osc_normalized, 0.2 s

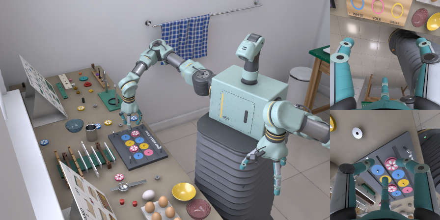R 226 -538 71, 0 0 -100, -17 99 0, 55, tips 0 -36 147, 31 19 147, -30 18 146. L 358 288 354, 0 0 -100, 34 -94 0, 142, tips 0 82 147, 71 -41 147, -71 -41 147. Base. Camera 1220 627 1200, -61 -56 -56, -67 74 -1

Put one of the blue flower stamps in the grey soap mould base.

[-0.138, -0.212, 0.027, 0.000, 0.000, 0.000, 0.20, 0.000, 0.000, 0.000, 0.000, 0.000, 0.000, 0.000, 0.000, 0.000, 0.000, 0.000, 0.000, 0.000, 0.000, 0.000, -1.00, 0.000, 0.000, 0.000, 0.000, 0.000, 0.000, 0.000, 0.000, 0.000, 0.000, 0.000, 0.000]
